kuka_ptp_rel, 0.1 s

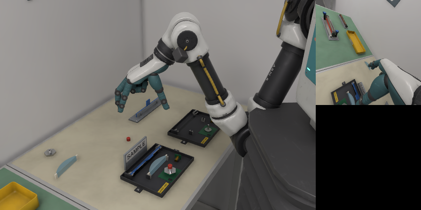R joints 14 -4 139 -4 -115 -3, 386 -220 1068, 0 0 -100, 100 0 0, 96, tips 15 -12 123, 24 105 124, 6 106 125, -10 40 66, -21 39 59. Torso joints 433. Base. Camera 365 516 1477, -2 -87 -48, -100 3 -1

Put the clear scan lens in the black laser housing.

PTP_REL {A1 -0.03, A2 0.14, A3 0.01, A4 0.15, A5 0.01, A6 0.13}
SET_base({forward 3.4, left 6.4, turn_left 1.19})
